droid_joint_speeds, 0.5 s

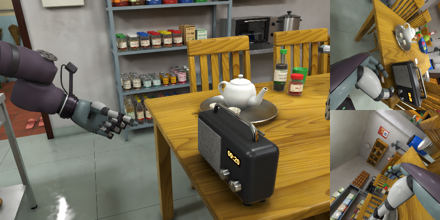R joints 21 -7 15 122 -19 -30 91, 633 -313 350, 77 63 9, 63 -78 0, 114, tips 15 -24 137, 21 109 141, 4 109 141, -13 110 136, -28 111 118. L joints -5 -7 -8 121 44 34 30, 505 141 165, 19 -96 -21, -73 -28 62, 17, tips 15 -16 139, 16 -61 138, 7 -35 78, -9 -32 69, -22 -32 62. Torso joints 291. Camera 38 -234 438, 80 47 -38, 48 -87 -5

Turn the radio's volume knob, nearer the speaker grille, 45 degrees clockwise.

[0.00, 0.00, 0.00, 0.00, 0.00, 0.00, 0.00, 0.00, 0.000, 0.000, 0.000, 0.000, 0.000, 0.000, 0.000, 0.000, 0.000, 0.000, 0.000, 0.000, 0.000, 0.000, 0.000, -0.17, 0.35, 0.29, -0.07, -0.49, 0.08, 1.05, 0.80, 0.000, -0.002, 0.000, 0.002, 0.000, 0.000, 0.000, -0.002, 0.001, 0.000, 0.000, 0.000, 0.000, 0.000, 0.000, 0.000]
